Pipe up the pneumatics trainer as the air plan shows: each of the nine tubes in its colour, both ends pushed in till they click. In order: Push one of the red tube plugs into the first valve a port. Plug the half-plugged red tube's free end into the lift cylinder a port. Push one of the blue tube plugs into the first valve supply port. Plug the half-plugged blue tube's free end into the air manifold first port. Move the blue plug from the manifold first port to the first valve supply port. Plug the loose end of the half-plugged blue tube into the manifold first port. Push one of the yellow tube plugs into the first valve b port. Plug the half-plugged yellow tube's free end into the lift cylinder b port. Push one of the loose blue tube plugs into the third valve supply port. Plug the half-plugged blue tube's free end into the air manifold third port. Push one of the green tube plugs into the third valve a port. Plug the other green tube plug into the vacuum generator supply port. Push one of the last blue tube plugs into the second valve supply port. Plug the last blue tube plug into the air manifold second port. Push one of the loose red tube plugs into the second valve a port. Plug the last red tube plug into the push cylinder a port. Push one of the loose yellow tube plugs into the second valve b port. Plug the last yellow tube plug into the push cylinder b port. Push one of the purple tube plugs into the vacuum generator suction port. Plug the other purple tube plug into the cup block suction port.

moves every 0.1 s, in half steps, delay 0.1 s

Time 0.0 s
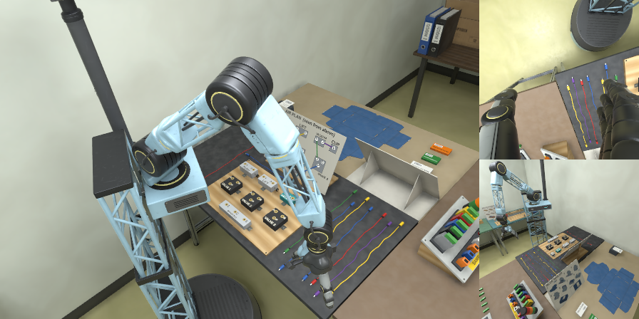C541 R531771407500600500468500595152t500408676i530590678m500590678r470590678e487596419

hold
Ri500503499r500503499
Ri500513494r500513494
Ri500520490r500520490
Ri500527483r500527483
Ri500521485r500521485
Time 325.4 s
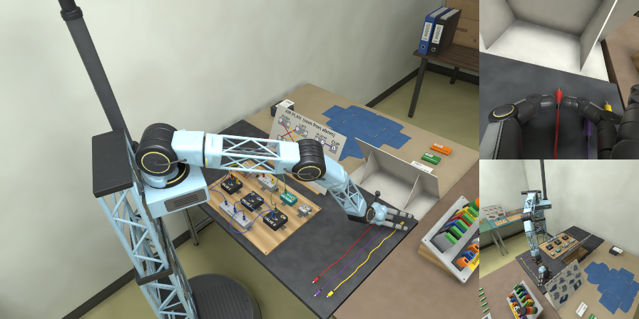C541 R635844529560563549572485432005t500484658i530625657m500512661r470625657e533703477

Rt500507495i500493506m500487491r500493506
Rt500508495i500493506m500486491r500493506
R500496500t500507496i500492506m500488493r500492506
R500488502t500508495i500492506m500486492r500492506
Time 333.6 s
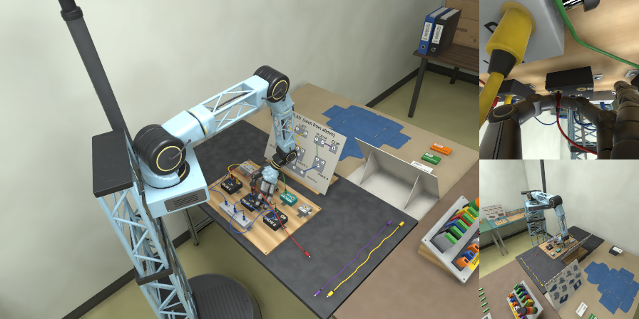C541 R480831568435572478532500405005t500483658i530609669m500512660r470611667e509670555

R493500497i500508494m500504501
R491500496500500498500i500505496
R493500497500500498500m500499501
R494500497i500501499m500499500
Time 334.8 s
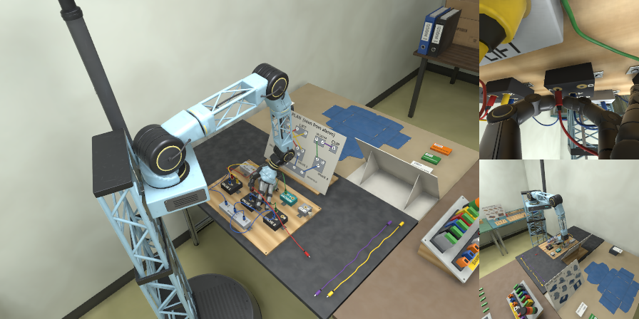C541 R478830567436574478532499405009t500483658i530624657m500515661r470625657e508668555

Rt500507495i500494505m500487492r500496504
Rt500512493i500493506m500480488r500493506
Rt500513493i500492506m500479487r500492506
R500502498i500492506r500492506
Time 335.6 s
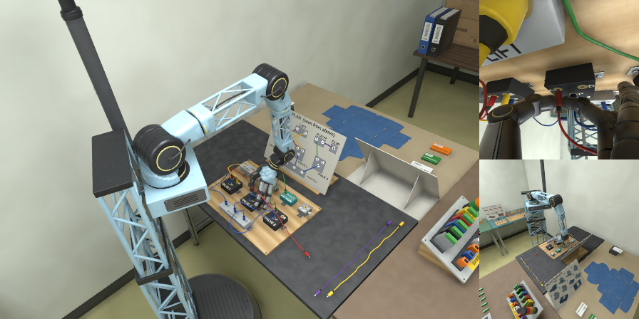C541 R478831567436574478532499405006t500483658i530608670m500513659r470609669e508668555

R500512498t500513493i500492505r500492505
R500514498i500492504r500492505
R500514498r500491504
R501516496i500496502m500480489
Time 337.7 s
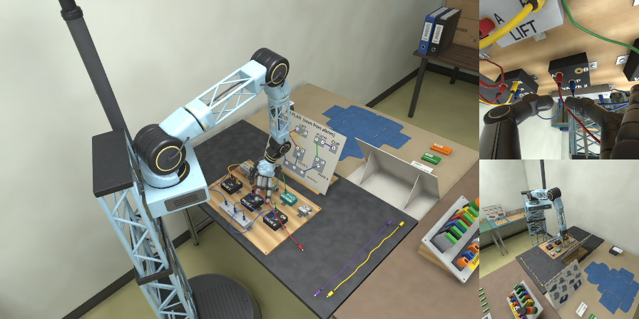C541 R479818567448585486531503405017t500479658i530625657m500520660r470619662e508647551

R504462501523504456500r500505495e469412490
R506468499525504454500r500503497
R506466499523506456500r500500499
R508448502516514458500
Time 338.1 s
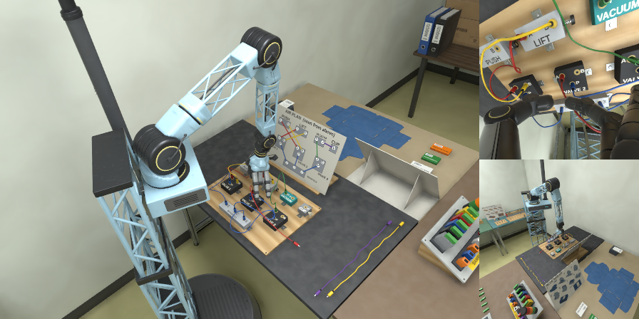C541 R481809568477597503531510405017t500479658i530625657m500519660r470624657e502628547

R513438494510522461500e457434502
R530448459503530464500r500501500
R548474422496536469500r500500501
R560502402492536470500r500500501
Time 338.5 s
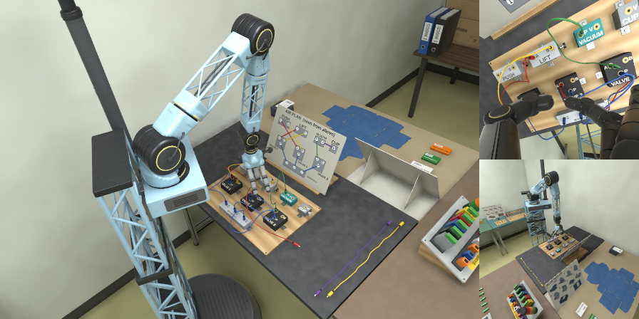C541 R485798565506599512520511403017t500479658i530625657m500519660r470625656e496616546

R565522398488534467500e503536525
R563530398485530464500e499554545
R561532396481528462500r500501499e492566560
R561532394479526461500e489578567
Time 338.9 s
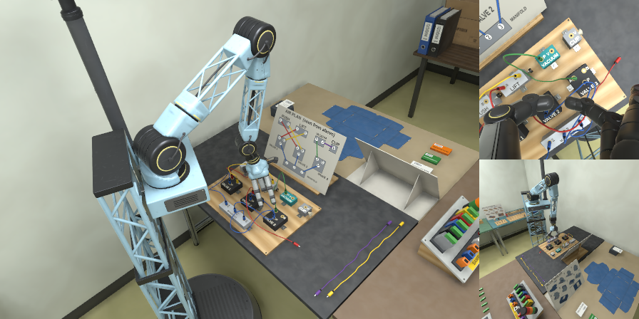C541 R499800544529596501498502400017t500479658i530625657m500519660r470623658e497621548

R561534394477526463500
R561532396477530463500
R559534395476536465500
R559534395479546470500e499594536
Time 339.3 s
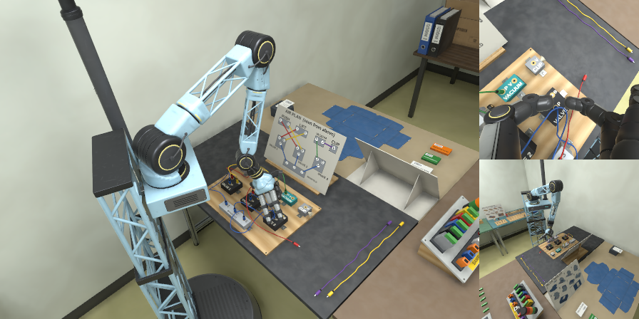C541 R512806522551584480478491403017t500479658i530625657m500519660r470623658e497637558

R559536395481554474500
R558534401484562479500
R554540411487564485500
R548562422489562492500
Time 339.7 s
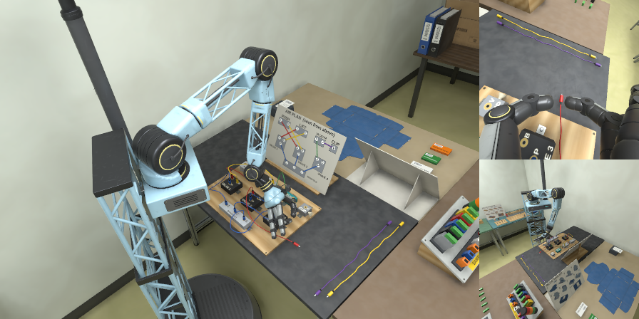C541 R525812498551568447438487423017t500479658i530625657m500519660r470623658e502655560

R539584434493552497500
R528598452496538497500
R518594471498524500500
R507578483498512500500
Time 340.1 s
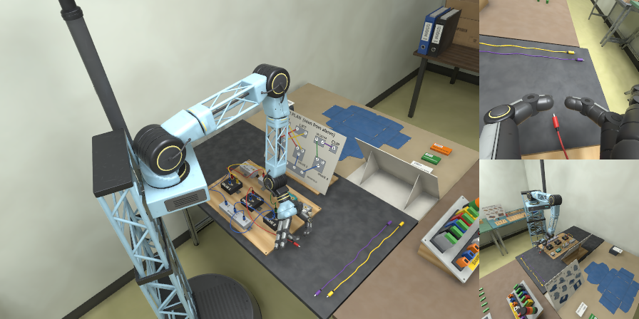C541 R532829485532564430416486448017t500479658i530625657m500519660r470623658e512674551

R504558491
R501538496
R502520500502500500500
R500508500
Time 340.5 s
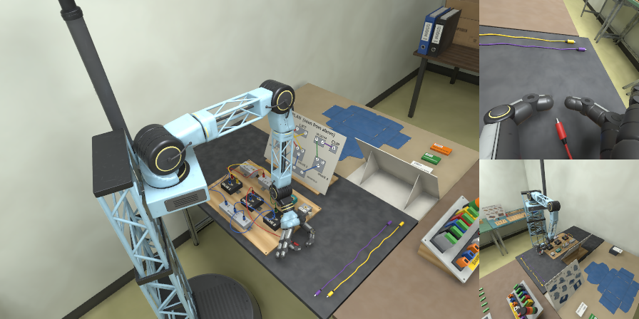C541 R533840483530563428414485451017t500479658i530625657m500519660r470623658e513682549

hold
hold
R500496502502498500500
R497494504504494503500
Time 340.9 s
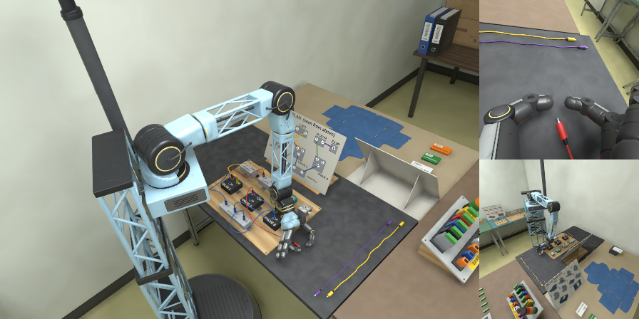C541 R533841483529564429414485451017t500479658i530625657m500519660r470623658e513683548

R490494510507486505500
R482496517511480508500
R477496522516476511500
R475496522520474514500
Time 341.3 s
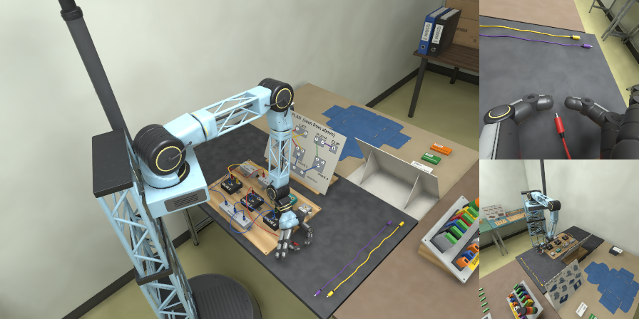C541 R531840486534569436420485441017t500479658i530625657m500519660r470623658e511678552

R475496522521474516500
R475498522521478516500
R479498522522482514500
R482500517518484512500e532472451
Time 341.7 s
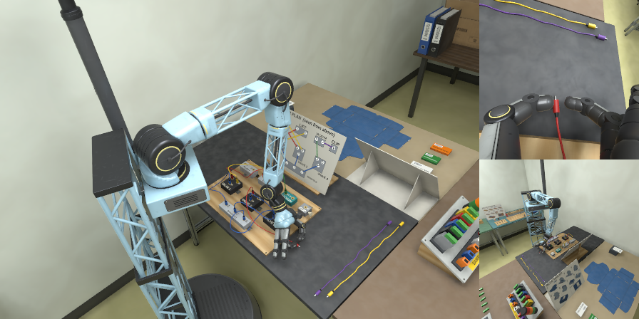C541 R526839491535581453434486427017t500479658i530625657m500519660r470623658e515671547

R489502512513490507500e523482464
R493504507507494503500e518492473
Re512496482
hold
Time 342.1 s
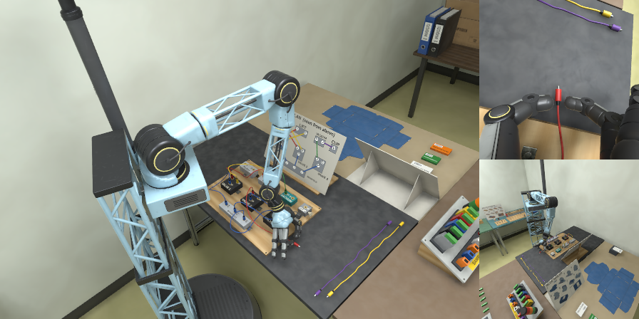C541 R524840494534586462440489421017t500479658i530625657m500519660r470623658e518669541

R500500498502500500500
hold
hold
hold
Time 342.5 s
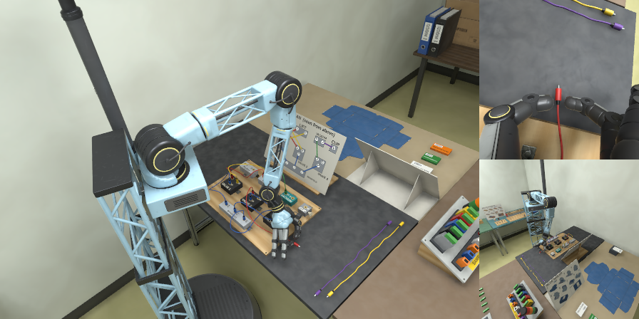C541 R524840493534586463440490421017t500479658i530625657m500519660r470623658e519669540

R500500500
R503502496
R505506493
R505506493
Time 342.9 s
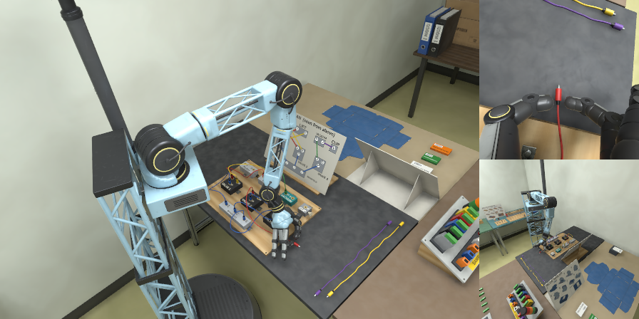C541 R524840493534586463440490421017t500479658i530625657m500519660r470623658e519669539

R503506494
R503506494
R503508494e497508507
R505508495e497508507
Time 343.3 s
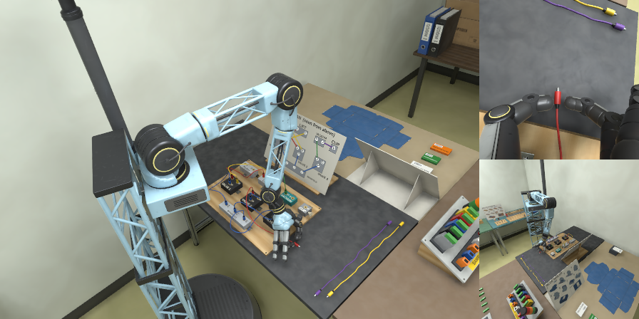C541 R525842492534586463440490421017t500479658i530625657m500519660r470623658e519671539

R502508498e500510500
R502508498e503510494
R500510498
R500508498
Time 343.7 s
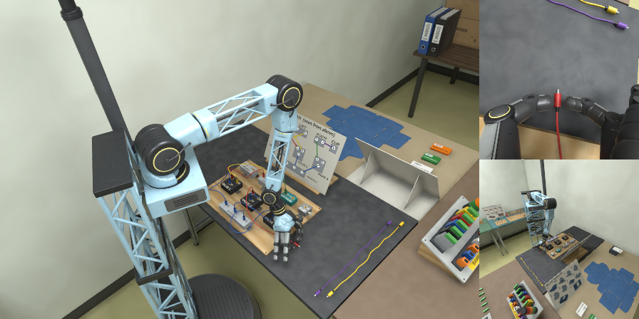C541 R525843491534586463440490421017t500479658i530625657m500519660r470623658e519672539

R500510498
R500510498
R500500500
hold
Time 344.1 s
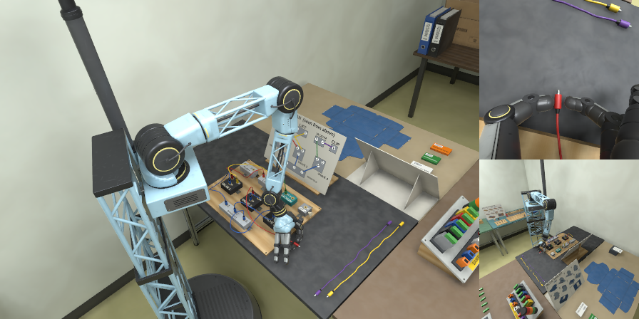C541 R526845491535586463440490421016t500479657i530625657m500519660r470623658e520674539

hold
hold
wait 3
Rt500503500m500496500
Rt500504500m500495500
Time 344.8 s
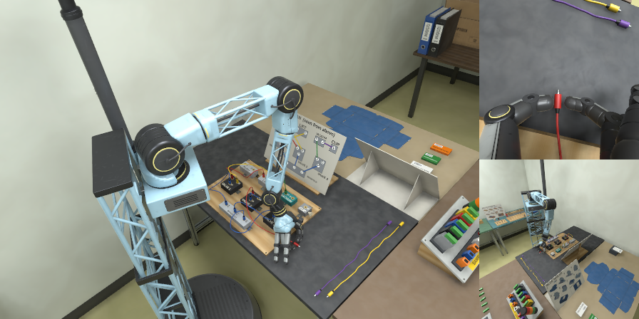C541 R526845491534586463440490421017t500479658i530625657m500519660r470623658e520674539

Rt500504500m500495500
Rt500504500m500495500
Rm500495500
Rt500500499i500499501m500497498r500501499
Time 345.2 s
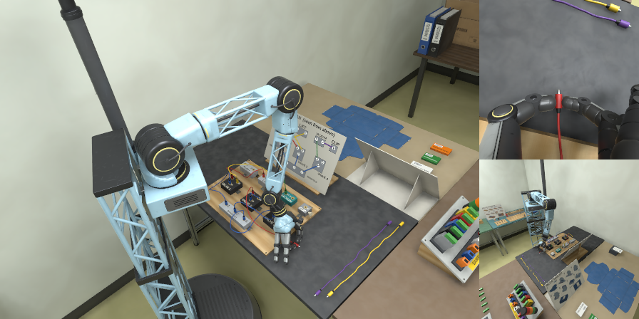C541 R526845491534586463440490421007t500483658i530625657m500514661r470623658e520674539

Rt500504497i500494505m500491494r500498502
Rt500508495i500493506m500485490r500494505
Rt500510494i500492506m500484490r500491507
Rt500510495i500492506m500485492r500491507
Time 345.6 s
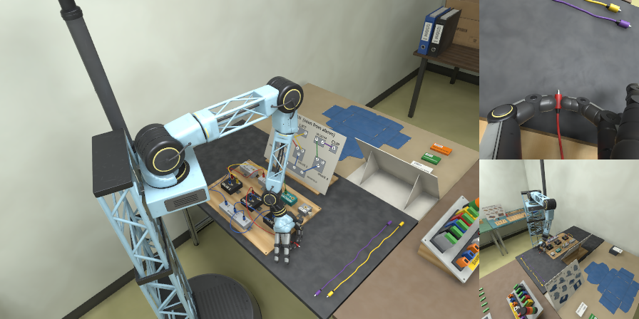C541 R525845491534586463440490421005t500483657i530618662m500512659r470617663e520674539

R500494500t500508496i500492506m500488494r500492506
R502486500500500500500t500509495i500492505m500486492r500493505
R510484492t500511494i500492505m500483491
R519490477t500512493i500492505m500482489r500498501
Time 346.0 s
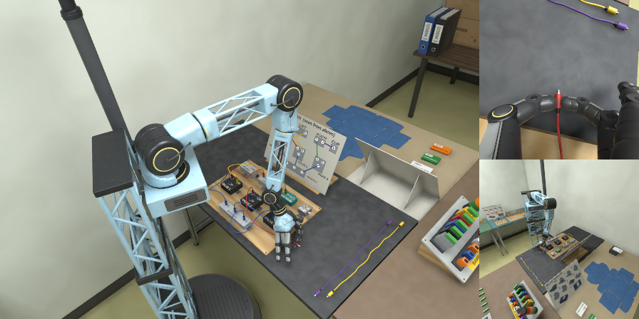C541 R526843491534586462440489421005t500483658i530608669m500512660r470607671e520671539

R519502475t500508495i500492505m500487493r500501500
R513514484t500505497i500492505m500491496
R503516496i500492504
Rt500507496i500495502m500489494r500498501
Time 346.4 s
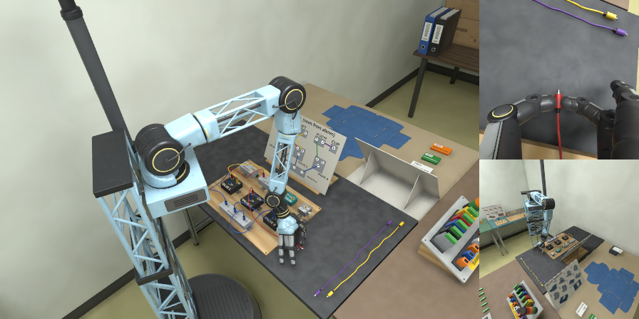C541 R529844487533586462439488421005t500483658i530599675m500512660r470609670e521672536

Rt500508495m500487492r500495503
Rt500509494i500498501m500485491
R500500500500500500500t500511493m500483489
Rr500495503
